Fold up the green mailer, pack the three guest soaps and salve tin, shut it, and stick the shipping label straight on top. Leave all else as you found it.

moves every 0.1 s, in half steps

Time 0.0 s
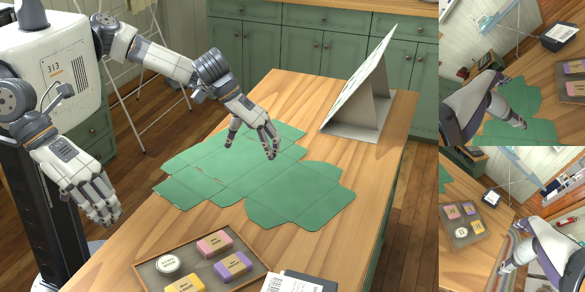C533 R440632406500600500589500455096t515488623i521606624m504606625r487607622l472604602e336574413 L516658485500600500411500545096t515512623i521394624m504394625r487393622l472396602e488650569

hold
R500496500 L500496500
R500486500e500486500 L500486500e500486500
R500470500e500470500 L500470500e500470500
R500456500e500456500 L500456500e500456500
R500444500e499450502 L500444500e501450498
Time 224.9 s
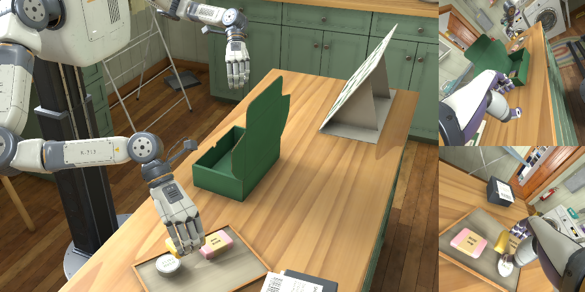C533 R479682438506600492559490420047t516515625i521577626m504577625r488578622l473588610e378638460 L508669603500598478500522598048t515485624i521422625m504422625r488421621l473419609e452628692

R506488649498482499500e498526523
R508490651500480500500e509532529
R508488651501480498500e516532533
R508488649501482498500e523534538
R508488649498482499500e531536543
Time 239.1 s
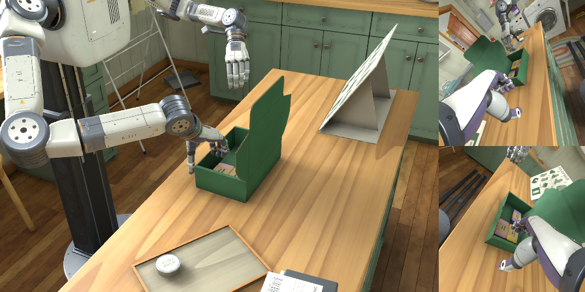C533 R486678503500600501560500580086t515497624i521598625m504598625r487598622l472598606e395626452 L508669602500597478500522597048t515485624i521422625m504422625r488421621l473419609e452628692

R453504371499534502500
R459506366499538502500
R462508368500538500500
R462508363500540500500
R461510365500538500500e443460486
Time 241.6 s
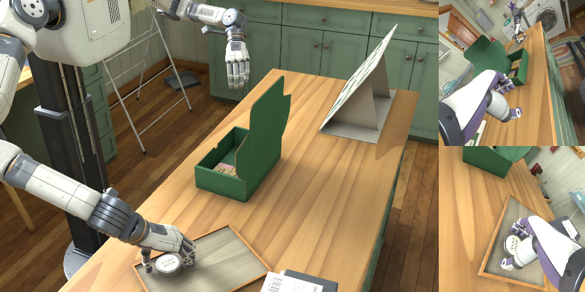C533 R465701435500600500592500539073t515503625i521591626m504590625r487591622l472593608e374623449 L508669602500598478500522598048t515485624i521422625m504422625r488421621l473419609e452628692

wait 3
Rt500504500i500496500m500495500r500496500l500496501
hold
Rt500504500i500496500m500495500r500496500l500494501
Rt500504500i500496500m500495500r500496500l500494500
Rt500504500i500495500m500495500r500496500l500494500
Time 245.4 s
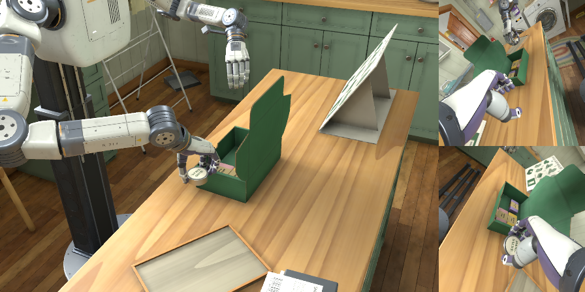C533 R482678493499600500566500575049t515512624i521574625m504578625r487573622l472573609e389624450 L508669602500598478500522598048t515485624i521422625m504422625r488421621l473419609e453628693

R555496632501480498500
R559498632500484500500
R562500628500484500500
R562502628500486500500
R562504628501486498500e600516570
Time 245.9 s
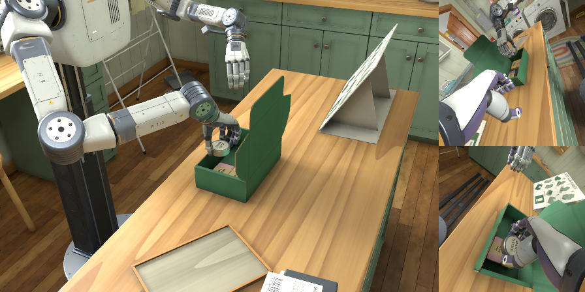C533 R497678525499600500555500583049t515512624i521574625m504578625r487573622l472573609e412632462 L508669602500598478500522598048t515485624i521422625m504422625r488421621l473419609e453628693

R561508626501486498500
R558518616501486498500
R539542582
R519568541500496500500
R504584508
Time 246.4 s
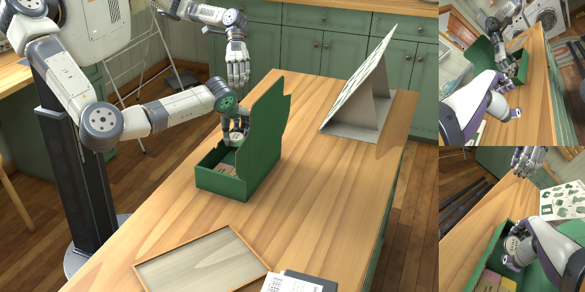C533 R507688545499600500548500588049t515512624i521574625m504578625r487573622l472573609e429636479 L508669603500598478500522598048t515485624i521422625m504422625r488421621l473419609e452627692

R500582500
R499562497
R500544500
R500530500
R498526499
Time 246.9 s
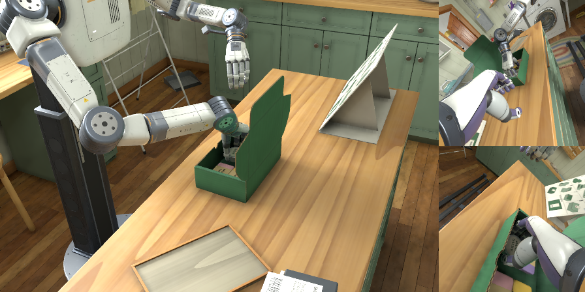C533 R507701545499600501548500587049t515512624i521574625m504578625r487573622l472573609e427640483 L508669603500598478500522598048t515485624i521422625m504422625r488421621l473419609e452628692

R498516499
hold
hold
hold
Rt499510499i500495499m500497499r500498500
Rt500499500i500499500m500499500r500499500
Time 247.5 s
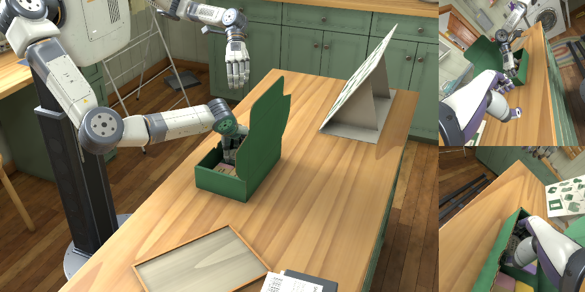C533 R507702545500600500548499588050t515512624i522574625m504578625r487573622l472572609e427641484 L508669603500598478500522597048t515485624i521422625m504422625r488421621l473419609e452628692

Rt500498500i500502500m500502500r500502500l500502500
Rt500497500i500505500m500504500r500505500l500505500
Rt500492500i500514500m500511500r500513500l499515500
Rt500481499i499521500m500520500r500523500l499526496
Rt500486500m500516500l499526493
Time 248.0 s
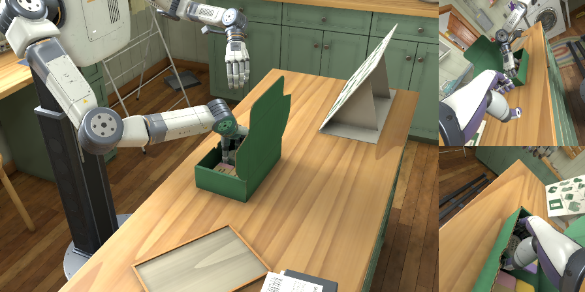C533 R506702545500600500549500587081t515497624i521592626m504593626r487592622l471594607e427641484 L508669602500598478500522598048t515485624i521422625m504422625r488421621l473419609e452628692

Rt500493500i500511500m500512500r500513499l502513495
Rm500506499l501503498
Rm500505499l501498501
hold
Rm500502499l500499501
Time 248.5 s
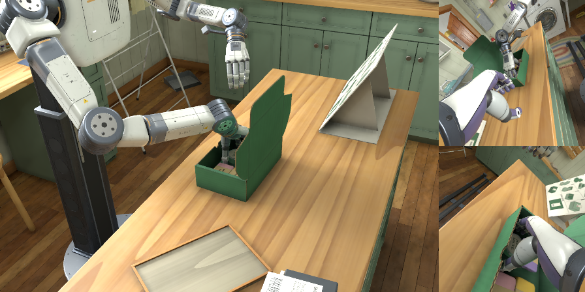C533 R506702545499600501549500587091t515494625i521599626m504601625r487600621l472600604e427641484 L508669602500598478500522598048t515485624i521422625m504422625r488421621l473419609e452628692

R500492500
R501480498m500501499
R498462495
R495448490m501500500
R494434487m500498501
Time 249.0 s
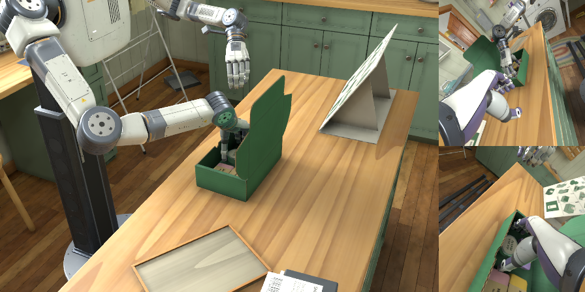C533 R506696544500600500549500587091t515494625i521599626m504602624r487600621l472599605e427639481 L508669603500597478500522597048t515485624i521422625m504422625r488421621l473419609e452628692

R494418487
R487416472
R474424448503500499500m500499500e475468440
R459446418504502499500
R448460396505502498500
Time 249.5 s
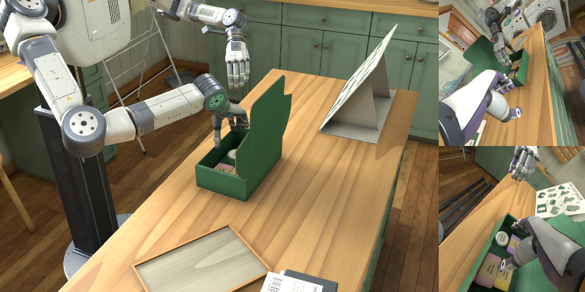C533 R501678534501600502549498587090t515494625i521599626m504600625r487600621l472599605e422633469 L508669603500597478500522597048t515485624i521422625m504422625r488421621l473419609e452628692

R443476386505502498500
R441480381506502496500
R442482382507504498500
R442482382507504498500
R455484405
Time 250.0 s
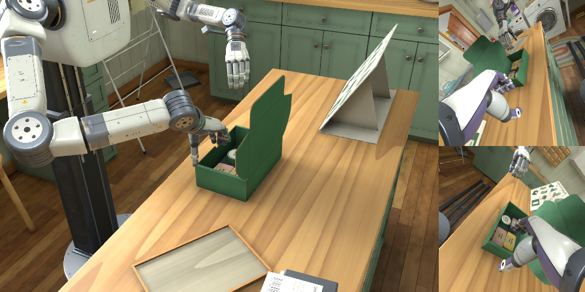C533 R486672504504600507551492585090t515494625i521599626m504600625r487600621l472599605e399627454 L508669603500597478500522597048t515485624i521422625m504422625r488421621l473419609e452628692

R474492448503500499500
R492498487
hold
hold
hold
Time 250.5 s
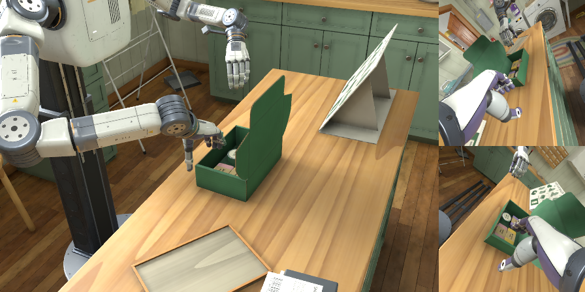C533 R484671500504600508551491586090t515494625i521599626m504600625r487600621l472599605e394625452 L508669603500597478500522597048t515485624i521422625m504422625r488421621l473419609e452628692

Rt500499500i499501500m500494500r500499500
Rt500497499i497503499m500472493r500480499l500492503
Rt500495499i495505499m501451472r501451482l503466503
Rt500495498i495505498m502455457r503445457l507443482
Rt500496499m502475460r503465450l506452456
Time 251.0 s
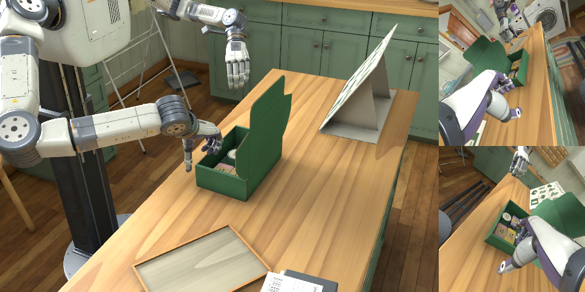C533 R484671500504600508551491586072t515489623i516605624m506547590r489544591l477548599e394625452 L508669603500598478500522597048t515485624i521422625m504422625r488421621l473419609e452628692

Rm501493481r502489464l503478456
Rm500498493l500498473
Rm500500496r500501496l500500493
Rm500500496r500500499l501500498
Rl501500498
Lt500501501i500498501
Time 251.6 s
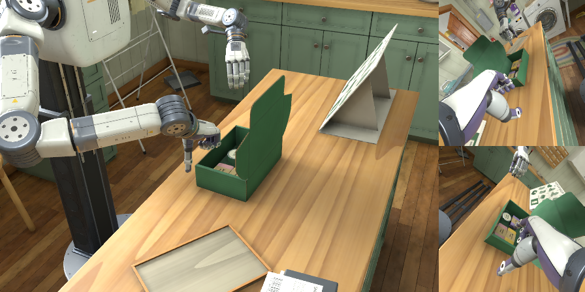C533 R484671500504600508551491586072t515488623i515606624m506544574r490540566l479538561e394625452 L508669602500598478500522598048t515485624i521422625m504422625r488421621l473419609e452628693

Lt500506501i499491502m500509497r500506499l500501500
Lt500516501i497482501m501526480r501525487l502515498
Rl500501499 Lt500522499i495480499m501532461r502536467l506537483
Lt500521498i495482497m501522457r502530453l506540461
Li497490498m500508475r501512462l502523456
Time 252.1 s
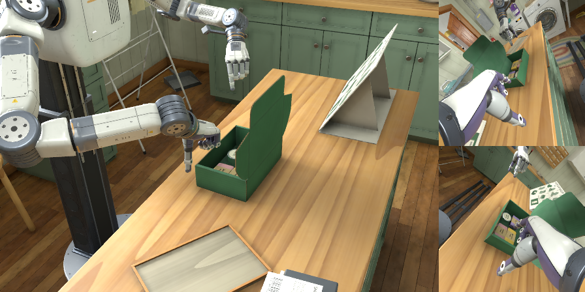C533 R484671500504600508551491586072t515488623i515606624m506544574r490540566l479539559e394625452 L508669602500598478500522598069t515510624i516397624m505456582r490460580l478462580e452628693

Lm501503491r501502479l500504472
Lm501500495l500499489
Ll500499497
Lr500500499l501500498
Rt500502501i500496501 Lt500496501i500504501
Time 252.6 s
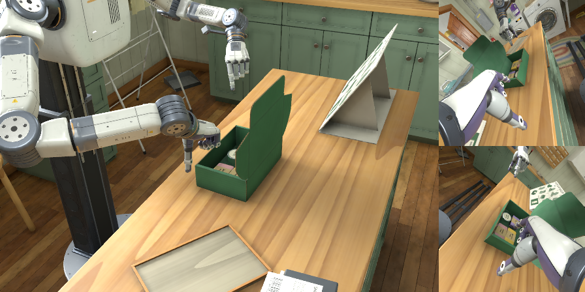C533 R484671500504600508551491586072t515488623i515606624m506544574r490540566l479539559e394625452 L508669602500598478500522598072t515512623i515395624m506456574r490460567l478461561e452628692

R506480483503492491500t500512502i500482502 L525480483494514494500t500483502i500517502l501500499
R517450459506482479500t500512501 L561454460484536486500t500484501
R524428439509474469500t500513500i500487500 L590434443477552481500t500488500i500513500
R527426435510470465500i500489500 L599430438475556480500t500490500i500510500
R530430439510470465500t500503499i499495500 L599434431474558478500t500497500i500501500
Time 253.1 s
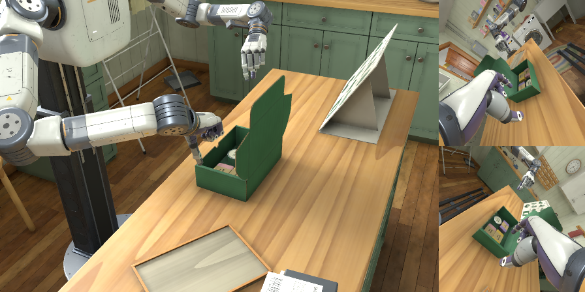C533 R488660491520597514535479591045t515504626i515585625m506544574r490540566l479539559e393623450 L522658593502594465530533590043t515494624i515415626m506456574r490460567l479461560e470632681

R535438444510470465500t500504499i500495500 L597442424474558478500t501484499i501512499m500500499r500500498l500500499
R544454454510470465500t500510500i500496500 L593458412474558478500t500496500i500504500m500501500r500500499l500500499
R552472461510470467500 L592474403476554479500t500497500i500504500l500500501
R553484470509474469500t500499500e560500517 L586486403478550479500t500492499i500510499m500500499l501500500
R549490475508476473500t501510499i501486498m500500498r500500499l500500499 L576492412481544483500t500501500i499500500m500499500l500500501
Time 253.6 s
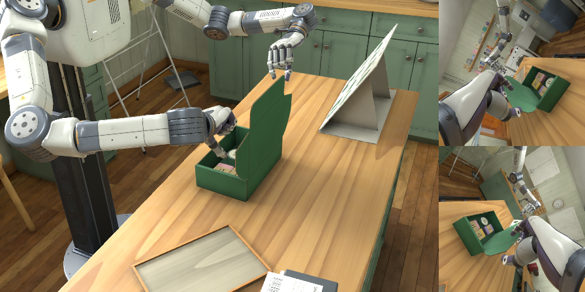C533 R500649481540587530504466594034t515512625i515578626m506544574r490540566l479539559e403623453 L544649571496584446572540557028t515484624i515424625m506457574r490460566l479461560e497631646

R542492479506480477500t500503500i500500499m501500500r500501500l500500501 L563494425483538483500t500501500
R527494489504488484500i500503500m500500501l500500501 L538494452490524488500m500500501
Rm500500501r500500501 L518496479496510494500i500498500
hold
hold
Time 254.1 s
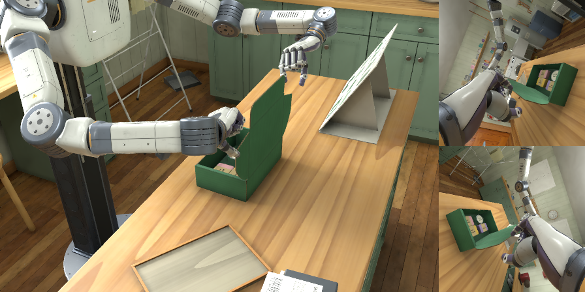C533 R506648478547580536492463593031t515515625i515578625m506544574r490540566l479539560e411623455 L552648561491580440584538539031t515485624i515422625m506456574r490460566l479461560e506621628

hold
R501502498
hold
L501502498
hold
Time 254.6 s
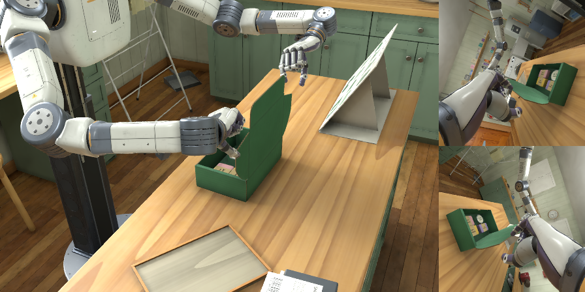C533 R506648478547581536492463593031t515515625i515578625m506544574r490540566l479539560e411622455 L552648561492580440584538539031t515485624i515422625m506456574r490460566l479461560e506621628

hold
hold
R510518520502504501500 L490518481500496500500
R520536539501508503500 L477536464501492503500
R527548554502514505500 L468548453503488503500
R526540547502520507500 L473542456503484503500
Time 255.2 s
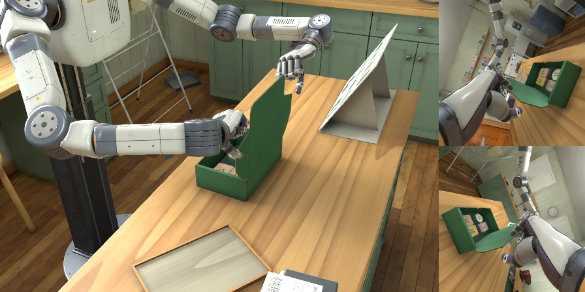C533 R509653484547581535497462593031t515515625i515578625m506544574r490540566l479539560e412626458 L549653555493580441582538543031t515485624i515422625m506456574r490460566l479461560e503626627

R517526536504536512500 L479526469508466507500
R506510519504550518500 L484508486514448514500
R495498513506560524500e441498475 L484496498517436519500
R490494516508562526500 L480496501517434523500
R490496516515560524500 L480496501511436527500
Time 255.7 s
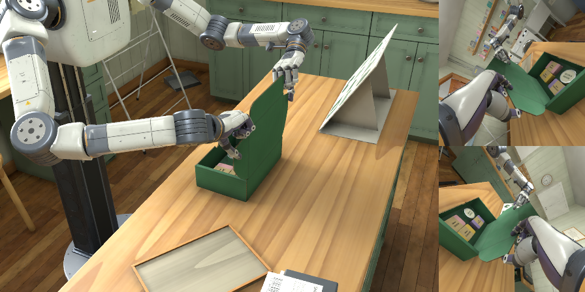C533 R510657489544588519538462584031t514515625i516578625m506544574r490540566l479539560e402628455 L545657551506587451553539575032t514486624i515422625m506456574r490460566l479461560e494637638

R492498516522560521500i499501500 L481496500506438532500
R490498516533560516500t501502499 L482498498498440535500t502498500
R490498517539558510500t503502499 L482496498489440536500
R492498516543556498500 L480496497475444534500e437538539
R494498517543554486500t504502500i499502500 L480498495464448530500t503497500
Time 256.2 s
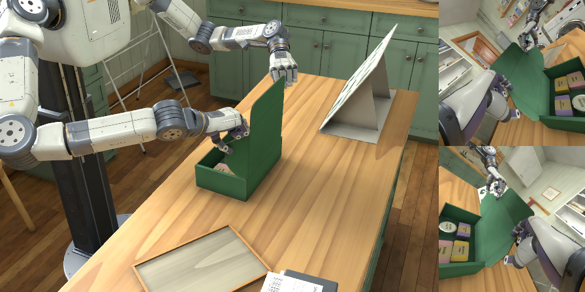C533 R509656493544587522575451545031t513514624i515577625m506544574r490540566l479539560e391629453 L541656551505587450499550587032t513487624i515423625m506456574r490460566l479461560e482645649

R495498520544552478500 L481500493457450525500t504496500
R497500520542546472500t504503500i499503500 L484502492456452522500
R498502512528532480500i500501500 L487502495469468515500t504496500
Rt504504500 L494502498485486505500t504496500
Ri501499500
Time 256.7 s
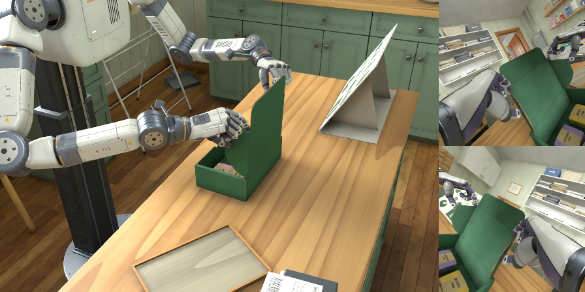C533 R508655497564572527574433506032t515514624i514579625m506544574r490540566l479539560e380644465 L538655550511572431467568565031t515485624i515422625m506456574r490460566l479461560e466655651

Rt503503501
Rt503503501
R502500501497498501500 L501500498503502499500t502497500
R503500497486482510500t502502500 L506502500517518493500
R506502489471464522500t501502500e548392407 L514502503533534484500
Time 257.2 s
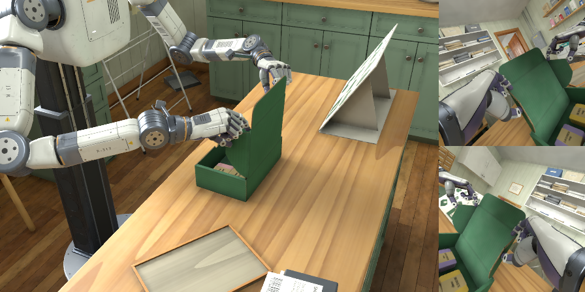C533 R508655497562574527575434510030t516516625i515579625m506544574r490540566l479539560e382641463 L538655549510573433470567568030t516484624i515422625m506456574r490460566l479461560e468654651

R506504477459454526500e559380411 L520502505543546479500
R506504477458452523500 L518502504542550477500
R504500482457448512500t500501500 L517500506532552471500t500499500
R502496482461446501500 L516496508520554467500
R496478471477444492500t499499499 L525478520507554475500t499501500
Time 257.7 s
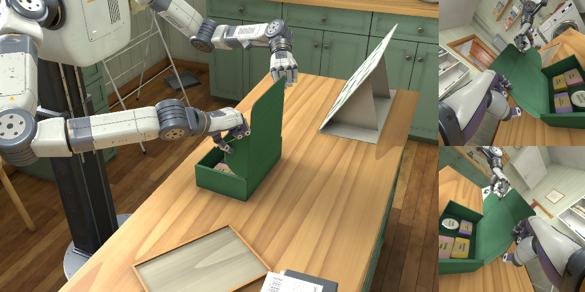C533 R509656492541589519571455555029t517517625i515578625m506544574r490540566l479539560e395623450 L542656551505588453510546588028t517482624i515422625m506456574r490460566l479461560e487642647

R492456457495448490500t499498499 L532456529495552490500t499502500
R492448457522470493500t499498500 L532450530483530517500
R497454467542494502500 L525456520480504539500t499502500
R502472484555516513500 L514472507483482553500
R506484494559528519500 L510482497485472559500
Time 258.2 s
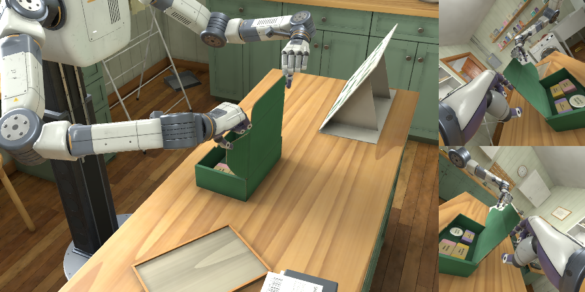C533 R508646485538582542555443561031t516515625i515578625m506544574r490540566l479539560e398625452 L547646556484581444523558578031t515484624i515421625m506456574r490460566l479461560e495635640

R509494499558532521500 L505492493487468561500
R511494500558534521500 L505494491487468561500
R511494500558532521500e477522511 L505494491487468561500
R508494501555530520500 L505494491488470557500
R504496499538520513500 L502496494493478538500
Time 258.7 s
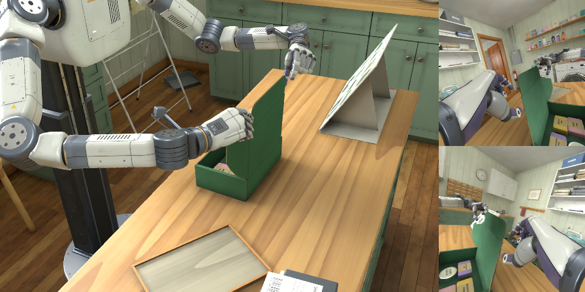C533 R510644486540562567576436514031t516515625i515578625m506544574r490540566l479539560e393631455 L548644554464561430471565571031t515485624i515421625m506456574r490460566l479461560e489641641

R502498501517510506500 L499498497496490516500
hold
L502502501
hold
R505502510498498499500t500493500i500507500 L495502490t500507500i500493500
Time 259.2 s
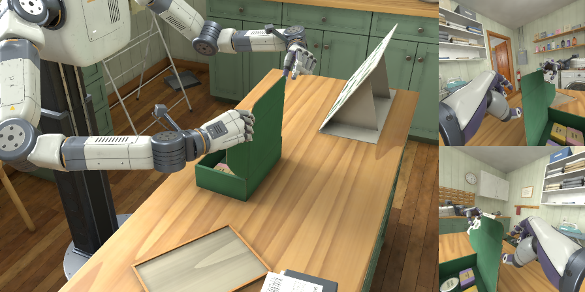C533 R510643486542558570578438505031t516515625i515578625m506544574r490540566l479539560e392632455 L548643553463558427464563568031t515485624i515421625m506456574r490460566l479461560e488643641

R514504526495496496500 L485504476499504496500
R524508540493494495500 L476508462498506493500
R527510544494492494500 L476508455499506491500
R523508538492490482500 L477508462491508484500
R512504526490486462500 L485506478475514470500
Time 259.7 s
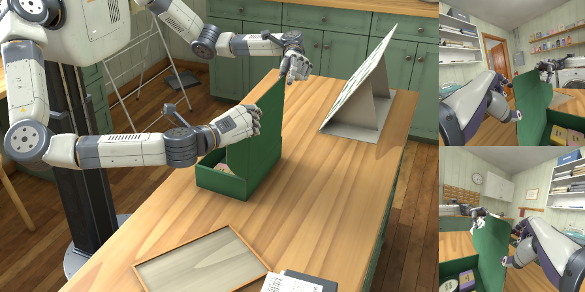C533 R515645494541559569574433513041t515509625i515585625m506544574r490540566l479539560e398635459 L543645545464559427471567568041t515491624i515415625m506456574r490460566l479461560e487645636

R503504514487484448500e523546549 L491504490461518461500
R499504510485480440500e529542551 L492502493457520455500
R498502506481482440500t499500500 L493502495459518454500
R496502505477484441500 L494502500463516449500t499500500
R501502504467484450500 L496502499475516444500i501500500
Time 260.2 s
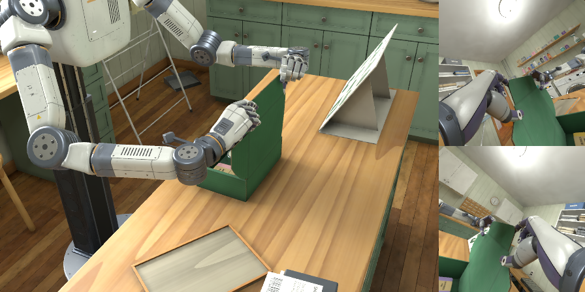C533 R516645496556546569534411532041t517509625i515585625m506544574r490540566l479539560e404644470 L542645544472545415509589544041t517491624i514414625m506456574r490460566l479461560e487646625

R511506504455482460500t497500499 L502504488492518440500t497501500
R522508504445486470500t496499499 L507508479504514436500
R524512504441494470500t495499499e520472480 L508512477508506435500t495500500e523478502
R516514508439500470500t494500500 L504514482507498432500t495499500e507494517
R509514510439504470500t495501500 L498514487507496432500t497497500i501504500l500500499
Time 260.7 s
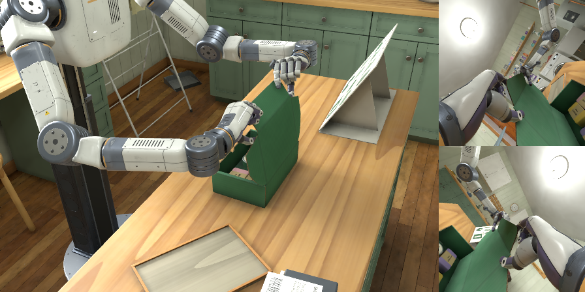C533 R520647497565555552506428569043t517507624i514586625m506544574r490540566l479539560e410639468 L543647540491554417555573541042t517493625i514414625m506456574r490460566l479461560e492641624

R507516511441504470500t494501500i501499501 L495516490507496432500t498492500i501509500m500500498r500499498l500500498
R507520509438504471500t494501500 L496520488509496433500t498486499i502515499m500500497r500500497l501500497
R507522509439506476500 L496524488513494434500t498490499i502510500m500500497r500500497
R507522511436508477500 L497524490515492435500t498498499i501504500m500500497r500500497l501499497
R503520510438508478500 L493524495514492437500t499511500i500490500m500500503r500500502l500500502
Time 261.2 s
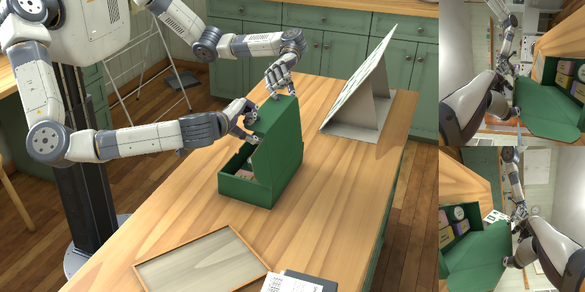C533 R521652498580558519499470595039t513510624i515585626m506544574r490540566l479539560e406638464 L543651538526556421582530548025t516480624i515424625m506456571r490460562l479461557e488644630

R500520511438508478500i501500500 L491524497517492436500i500488500r500500502l500500502
R500516506451506483500t498498500 L492520497513492447500i501488500
R499510504472504490500 L497510497506496470500t499505500i501494500r500500502l500500501
Rt502499500i502499500 Lt499504500l500500501
Rt503504500i501497500r500500499l500500499 Li501500500
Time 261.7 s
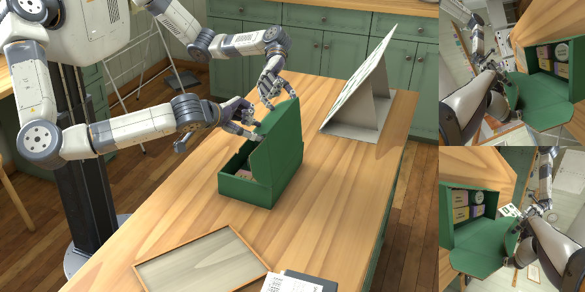C533 R521653499587550497502503600041t512509624i514586626m506544574r490540566l479539560e402636461 L542654538547549427585497553042t515490624i515410625m506456574r490460565l479461559e484647636

R501502496513498507500t503510500i501492500m500500497r500500497l500500498 L504498499499502515500i501501500
R503494492535494515500t502499500i501500500m500499500r499500500l500499500 L508490503493504538500i501503501
R501484490553492523500m500500501r500500501l500500501 L507482505491506556500
R494478492557492531500i501503500 L503476510494508564500t500499500i499503500
R481472500549492541500e520480490 L490472516508508562500i499503499
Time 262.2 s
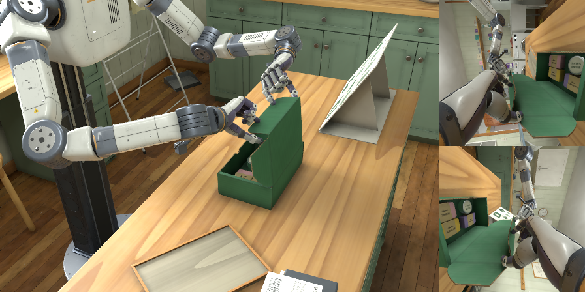C533 R521652498579559516499475597041t515509624i515586625m506543574r490540566l478539560e405637463 L543651538528558423583526550044t515493624i516412626m506456575r490460566l479461559e488644631

R463464508539492552500 L473466527523508559500
R449460494533498556500 L475464546530502558500i500501500
R436466464536508553500 L495466573526492558500
R447476451531514539500i500499500 L512476572517486547500
R469488468518510521500 L512488543508490526500
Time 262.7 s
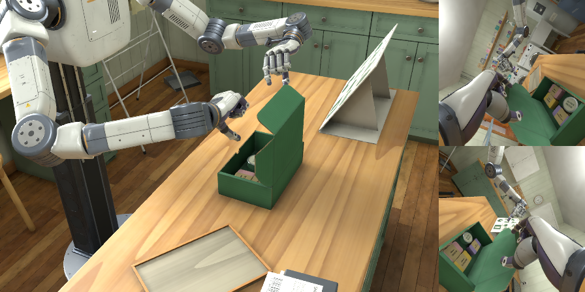C533 R508645494552577536517449585042t515508624i515586626m506544574r490540566l478539560e402630457 L539644551496577436563552558041t515492624i515415625m506456575r490460566l479461559e493639636

R493496491506502506500
L502502501
hold
hold
hold
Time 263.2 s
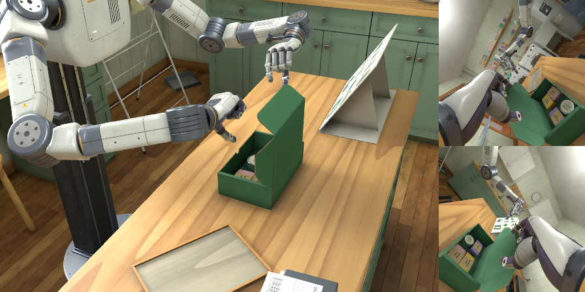C533 R507644493550578538519448583042t515508624i515586626m506544574r490540566l478539560e401630456 L540644553495577436560553559041t515492624i515415625m506456575r490460566l479461559e493638636

hold
L498500499
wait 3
L500498500
R500498500e499500496 Le504500506
Re500504494 Le507506505
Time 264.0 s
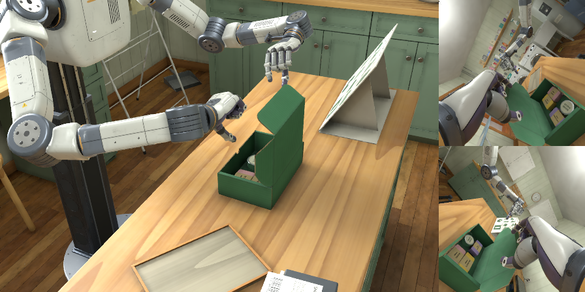C533 R507644493550578538519448583042t515508624i515586626m506544574r490540566l478539560e401630456 L539644553495577436560553559041t515492624i515415625m506456575r490460566l479461559e493638637

Re501512492 Le508514503
Re503518492 L500498500e508520501
Re503522492 Le510524501
Re503524491 Le511528500
Re505526491 Le511530498
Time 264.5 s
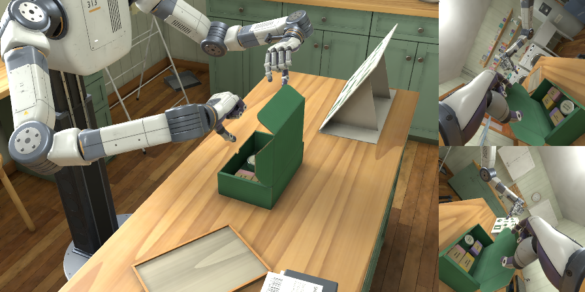C533 R507644493550578538519448583042t515508624i515586626m506544574r490540566l478539560e402634454 L539644553495577436560553559041t515492624i515415625m506456575r490460566l479461559e495643637

Re505528491 Le511530498
Re505528491 Le513530498
Re507528492 Le513530498
Re507528492 Le513530498
R500500500e507526492 Le512526496
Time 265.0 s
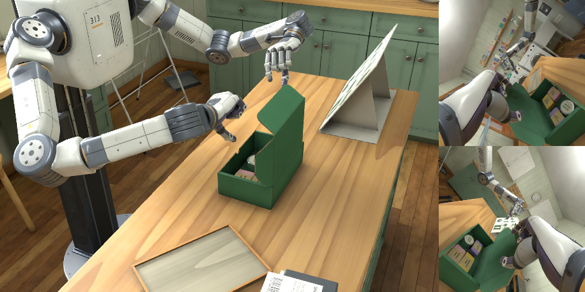C533 R507644493550578537519448583042t515508624i515586626m506544574r490540566l478539560e404640452 L539644553495577436560553559041t515492624i515415625m506456575r490460566l479461559e498651637

Re506522494 Le511524498
Re506520496 Le510520497
Re505516498 L500502500e507516498
R500500500 Le505512498
hold
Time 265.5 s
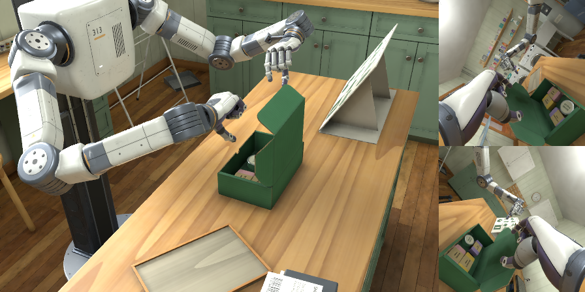C533 R507644493550578538519448583042t515508624i515586626m506544574r490540566l478539560e405645451 L539644553495577436560553559041t515492624i515415625m506456575r490460566l479461559e501655636

hold
hold
hold
hold
R514502490504502501500 L515502493502492507500
R526504482506504502500 L533502484505484515500
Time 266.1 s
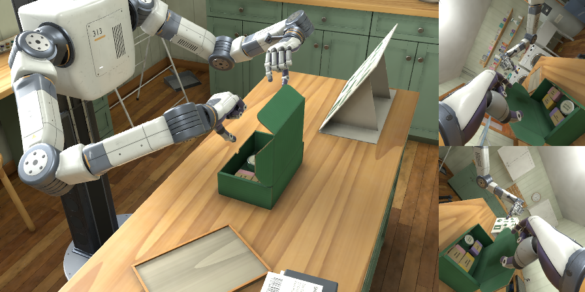C533 R507644493550578538519448583042t515508624i515586626m506544574r490540566l478539560e405645451 L540644553495577436560553559041t515492624i515415625m506456575r490460566l479461559e501655636

R535504474508506503500 L543504479506478519500
R537504475508506503500 L546504478506476519500
R536502477509508503500 L543504479506476519500
R533502478508508503500 L543502481506476519500
R534502476508508503500 L543504481506478519500
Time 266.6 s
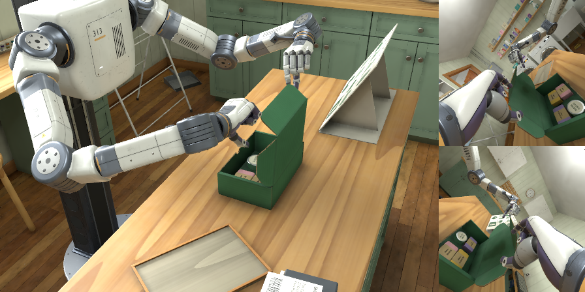C533 R516645487550576541525442578042t515508624i515585626m506544574r490540566l478539560e412645454 L551645548493579440537558572041t515492624i515415625m506456575r490460566l479461559e503652632

R535502474508506503500 L543502479507478517500
R537502475508506503500 L546502478507476517500
R532504475511506500500 L543504479505476517500
R521512478524504492500 L531512485503480516500i500499500
R506518479540502483500e498542523 L518520492502484513500
